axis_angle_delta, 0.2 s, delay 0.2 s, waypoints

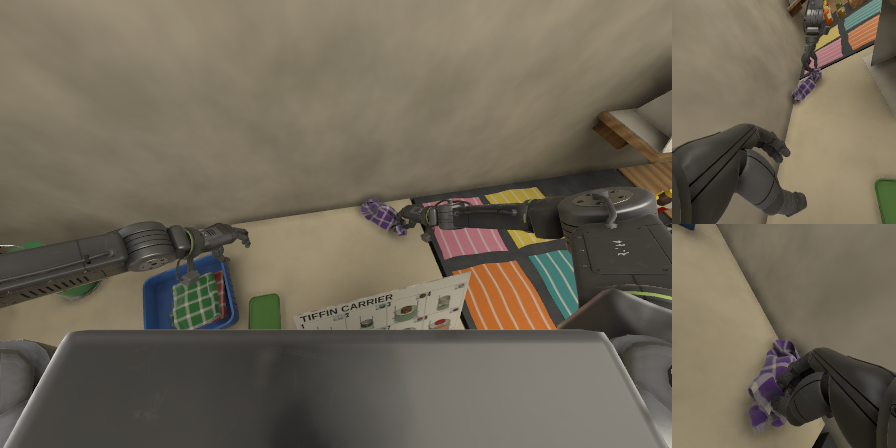R 516 -239 882, 3 3 -100, 75 66 4, 1, tips 14 34 102, 19 48 105, 5 48 104, -9 36 47, -18 35 43. L 348 258 1042, 0 0 -100, -77 64 0, 45, tips 12 -10 105, 20 -68 106, 5 -68 105, -8 -34 55, -18 -32 50. Base. Head 0 60. Camera 120 0 1576, 50 0 -87, 0 -100 0

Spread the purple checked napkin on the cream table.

right position: 1.1 1.6 7.2; rotation: -0.43 0.59 -0.68 3.0; gripper: 0.0; thumb: 0.0 1.1 -0.4; index: -0.1 -0.8 -0.3; middle: 0.0 -0.5 -0.2; ring: 0.0 0.0 0.0; little: 0.0 0.0 0.0
left position: 0.0 0.0 0.0; rotation: 0.74 -0.40 0.54 0.1; gripper: 4.5; thumb: 0.0 0.0 0.0; index: 0.0 0.0 0.0; middle: 0.0 0.0 0.0; ring: 0.0 0.0 -0.1; little: -0.1 0.0 -0.1
base: 0.0 0.0 0.0
head: 0.1 0.0
